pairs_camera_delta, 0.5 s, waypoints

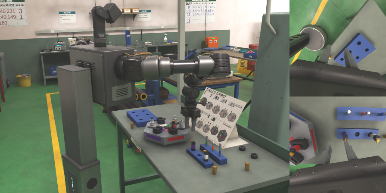R 254 175 1579, 3 96 28, 57 21 -79, 40. L -214 -34 2056, 3 96 27, 70 -21 68, 40. Base. Camera 751, -2 -96 -27

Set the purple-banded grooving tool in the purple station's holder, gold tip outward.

R: position x=+16 y=+37 z=-16 rotation rx=+0.4 ry=+13.7 rz=+4.0 | L: position x=+0 y=+0 z=+0 | base forward=+0 left=+0 turn_left=+0.0
